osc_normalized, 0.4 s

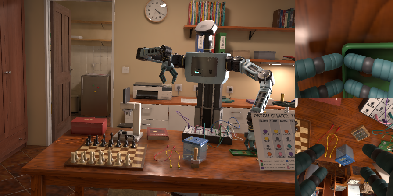R 441 -137 1147, 32 30 -90, -68 73 0, 48, tips 19 -32 131, 19 32 131, -19 32 131, -19 -32 131. L 452 422 757, 0 0 -100, 90 44 0, 0, tips 19 8 109, 19 -8 109, -19 -7 109, -19 8 109. Base. Camera 2223 615 1319, -88 -45 -15, -46 89 3

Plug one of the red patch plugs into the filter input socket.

[0.000, 0.000, 0.000, 0.000, 0.000, 0.000, 0.14, 0.000, 0.000, 0.000, 0.000, 0.000, 0.000, 0.000, 0.000, 0.000, 0.000, 0.000, 0.000, -0.032, -0.020, 0.000, 0.000, 0.000, 0.000, 1.00, 0.000, 0.000, 0.000, 0.000, 0.000, 0.000, 0.000, 0.000, 0.000, 0.000, 0.000, 0.000, 0.000, 0.000, 0.000]
